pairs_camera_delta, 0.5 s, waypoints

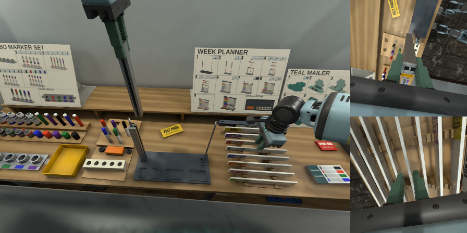R 352 119 602, 0 67 74, 6 -74 67, 18. L -122 -155 332, 0 67 75, -4 75 -66, 24. Base. Head 4 48. Camera 627, 0 -67 -74

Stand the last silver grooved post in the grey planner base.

R: position x=+0 y=+0 z=+0 | L: position x=+125 y=+6 z=-63 rotation rx=-0.1 ry=+32.5 rz=+36.1 grip=-24 | base forward=+0 left=+0 turn_left=+0.0
